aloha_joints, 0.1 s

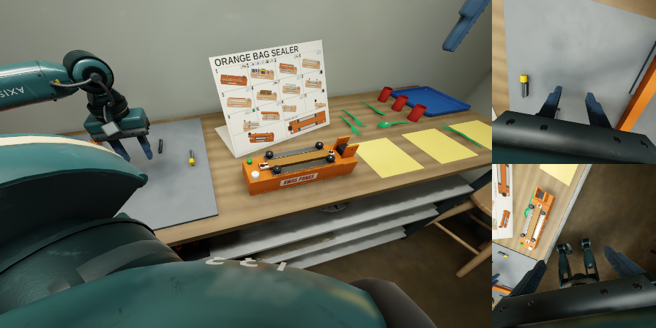R joints 149 14 -118 75 -34 98 -129, 411 -65 384, 0 0 -100, 0 -100 0, 110. L joints 74 118 -74 127 -83 87 -121, 228 480 97, 0 0 -100, -76 65 0, 46. Torso joints 322. Base. Head 34 46. Camera 96 46 431, 57 39 -72, 57 -82 0
[1.294, 2.055, -1.290, 2.216, -1.449, 1.519, -2.104, 0.41, 2.594, 0.244, -2.063, 1.317, -0.596, 1.716, -2.254, 1.00, 0.322, 0.000, 0.000, 0.000, 0.601, 0.800]

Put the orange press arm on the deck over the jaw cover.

[1.283, 2.165, -1.348, 2.129, -1.447, 1.481, -2.304, 0.41, 2.593, 0.243, -2.064, 1.317, -0.597, 1.716, -2.254, 1.00, 0.322, 0.000, 0.000, 0.000, 0.600, 0.799]
